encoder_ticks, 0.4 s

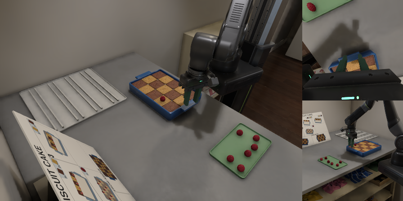R joints -36 35 99 -1 46 -51, 446 201 936, 0 -1 -100, 100 -5 0, 34. Torso joints 487. Base. Camera 885 628 1419, -40 -66 -64, -87 49 4
1636,2450,3177,2042,2567,1470,34,487,0,0,2048

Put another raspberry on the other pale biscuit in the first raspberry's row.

1472,2466,3177,2048,2551,1629,34,487,0,0,2048
